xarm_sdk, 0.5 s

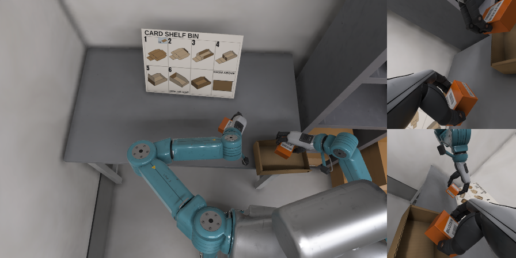R 412 -39 143, 7 16 -98, 40 90 17, 49, tips 15 12 124, 21 77 125, 5 77 125. L 458 181 156, 27 25 -93, -89 44 -13, 49, tips 15 -13 124, 21 -77 125, 5 -77 125. Base. Camera 36 274 1167, 37 5 -93, 12 -99 -1
right.set_servo_cartesian([412.1, -38.5, 143.2, 170.0, 0.2, 156.1])
right.set_gripper_position(438)
right.move_thumb(14.9, 12.4, 124.3)
right.move_index(21.1, 76.8, 125.5)
right.move_middle(4.5, 76.9, 125.3)
left.set_servo_cartesian([458.0, 181.4, 155.7, -171.8, 19.8, -113.7])
left.set_gripper_position(435)
left.move_thumb(15.3, -13.0, 124.4)
left.move_index(21.4, -77.0, 125.2)
left.move_middle(4.6, -77.2, 125.3)
base.move(0.0, 0.0, 0.0)

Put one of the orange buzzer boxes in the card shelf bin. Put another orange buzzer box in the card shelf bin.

right.set_servo_cartesian([412.5, -38.1, 143.4, 170.0, 0.2, 156.1])
right.set_gripper_position(303)
right.move_thumb(15.9, 35.5, 120.4)
right.move_index(20.5, 63.8, 123.5)
right.move_middle(4.7, 67.8, 123.2)
left.set_servo_cartesian([458.5, 181.8, 155.6, -171.8, 19.8, -113.7])
left.set_gripper_position(303)
left.move_thumb(17.3, -36.0, 120.4)
left.move_index(20.9, -64.9, 123.3)
left.move_middle(3.6, -68.3, 123.3)
base.move(-9.5, -88.2, 4.2)
